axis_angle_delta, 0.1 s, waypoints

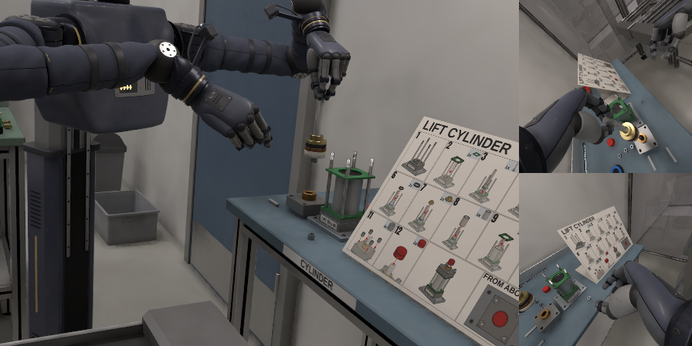R 495 -64 205, 12 69 -71, 99 -17 0, 12, tips 15 28 125, 15 66 126, 6 43 74, -10 40 66, -21 39 59. L 484 193 272, 8 -4 -100, -86 50 -9, 7, tips 15 -34 124, 24 -56 125, 6 -57 125, -10 -42 56, -22 -42 51. Base. Camera 1055 -956 427, -51 82 -26, 84 54 9

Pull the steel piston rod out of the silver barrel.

right position: 0.0 0.0 0.0; rotation: -0.72 0.20 0.66 0.5; gripper: 1.2; thumb: 0.0 0.0 0.0; index: 0.0 0.1 0.0; middle: 0.0 0.0 -0.1; ring: 0.0 0.0 -0.1; little: 0.0 0.0 0.0
left position: 0.0 0.0 -4.1; rotation: -0.16 0.99 0.06 0.3; gripper: 0.0; thumb: 0.0 -1.0 -0.3; index: -0.1 0.4 -0.2; middle: 0.0 0.4 -0.2; ring: 0.0 0.1 0.1; little: 0.0 0.0 0.0
base: 0.0 0.0 0.0
